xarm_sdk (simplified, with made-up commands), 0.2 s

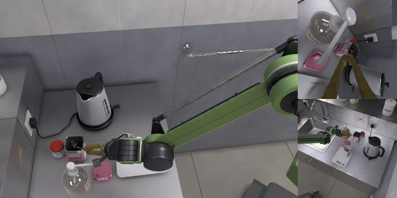R 540 -859 146, 8 -75 -65, 7 -65 76, 1. Camera 875 -326 1145, -53 -39 -76, -61 80 2
arm.set_servo_cartesian([540.0, -859.4, 146.1, 130.7, 0.0, 6.3])
arm.set_gripper_position(8)

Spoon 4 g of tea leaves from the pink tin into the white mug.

arm.set_servo_cartesian([539.2, -846.8, 146.7, 123.0, 0.2, 6.3])
arm.set_gripper_position(0)
